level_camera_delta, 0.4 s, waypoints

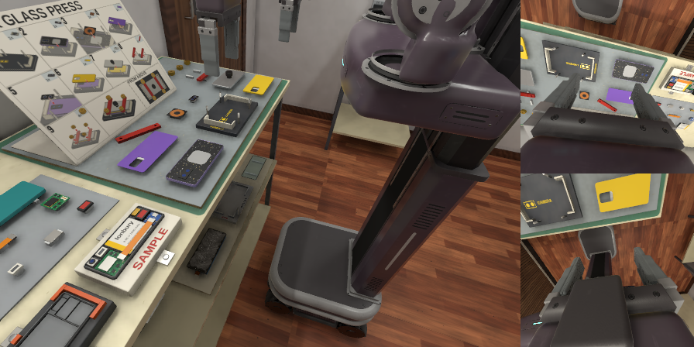R 90 196 804, 0 100 0, 28 0 96, 94. L -67 193 548, 1 100 0, -28 0 -96, 94. Base. Camera 1253, 4 68 73, 100 -6 0

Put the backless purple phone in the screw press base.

R503499501500500500500 L503499501500500500500 B523510489
